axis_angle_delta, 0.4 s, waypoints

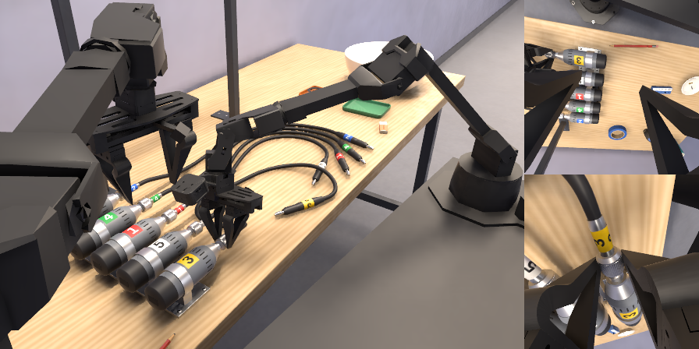R 363 12 48, -15 25 -96, -99 -10 12, 24. L 303 186 284, 1 4 -100, 0 100 4, 66. Camera -145 470 613, 57 -63 -53, -75 -66 0

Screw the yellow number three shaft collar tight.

right position: 0.1 0.0 0.0; rotation: -0.06 1.00 -0.02 18.7; gripper: 1.9
left position: 0.0 0.0 0.0
